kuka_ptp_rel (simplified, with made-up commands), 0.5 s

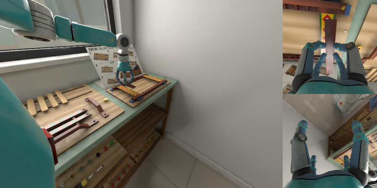R joints 92 30 -51 85 94 -113 -14, 444 -61 394, 0 0 -100, 0 100 0, 126, tips 0 -73 123, 72 0 123, 0 72 123, -72 0 123. L joints 42 68 -50 82 -101 80 -110, 465 477 92, -1 1 -100, -64 -77 0, 29, tips 0 21 122, 21 0 122, 0 -22 122, -22 0 123. Torso joints 535. Base. Head 42 32. Camera 142 60 331, 63 57 -53, 67 -74 0

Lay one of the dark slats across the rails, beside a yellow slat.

R: PTP_REL {A1 0.05, A2 -0.03, A3 0.03, A4 0.17, A5 0.06, A6 -0.03, A7 0.22}
L: PTP_REL {A1 5.27, A2 -9.19, A3 -2.69, A4 -12.94, A5 -2.26, A6 -0.41, A7 -7.76}
L: GRIP(14.5)
SET_base({forward -0.3, left 0.0, turn_left 0.00})
